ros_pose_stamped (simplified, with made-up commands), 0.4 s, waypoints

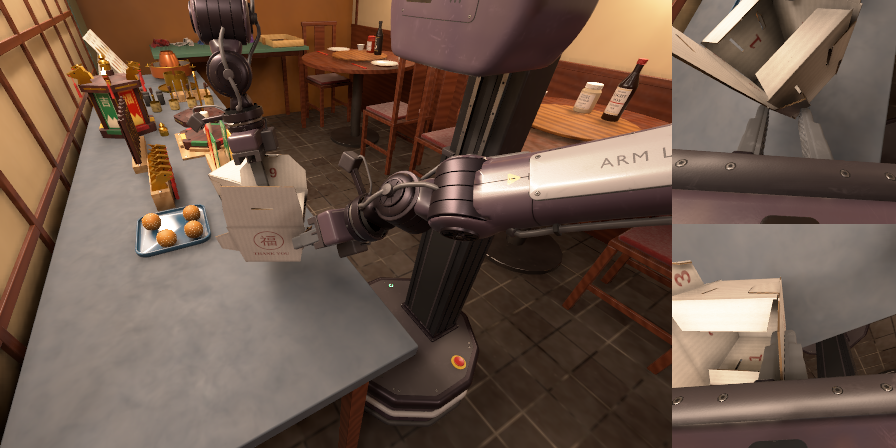R 415 -81 923, -9 20 -98, -44 -89 -14, 1. L 390 59 889, 41 -65 -64, -91 -23 -35, 30. Base. Camera 544 431 1237, -39 -69 -61, -88 48 2
right_pose: {position: {x: 0.4153, y: -0.0815, z: 0.9227}, orientation: {x: -0.969, y: 0.223, z: 0.067, w: 0.086}}
right_gripper: {position: 0.0010}
left_pose: {position: {x: 0.3897, y: 0.0590, z: 0.8887}, orientation: {x: 0.669, y: -0.610, z: 0.410, w: 0.112}}
left_gripper: {position: 0.0301}
base: {forward: 0.0000, left: 0.0000, turn_left: 0.000}

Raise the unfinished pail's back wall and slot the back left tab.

right_pose: {position: {x: 0.4150, y: -0.0811, z: 0.9228}, orientation: {x: -0.969, y: 0.223, z: 0.068, w: 0.086}}
right_gripper: {position: 0.0000}
left_pose: {position: {x: 0.3940, y: 0.0536, z: 0.8886}, orientation: {x: 0.670, y: -0.606, z: 0.414, w: 0.110}}
left_gripper: {position: 0.0300}
base: {forward: -0.0001, left: 0.0001, turn_left: 0.000}
